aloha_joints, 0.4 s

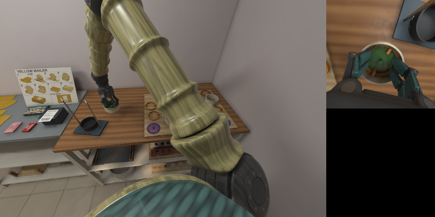R joints 131 2 1 90 -3 -41 54, 830 -233 117, 0 0 -100, 80 60 0, 68. Torso joints 674. Base. Head -44 43. Camera 110 -57 677, 53 -51 -68, -69 -72 0
[2.288, 0.034, 0.016, 1.569, -0.054, -0.720, 0.949, 0.60, 0.674, 0.000, 0.000, 0.000, -0.767, 0.751]

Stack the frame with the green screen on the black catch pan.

[2.185, -0.033, 0.071, 1.344, -0.046, -0.838, 0.997, 0.61, 0.673, 0.000, 0.000, 0.000, -0.766, 0.751]
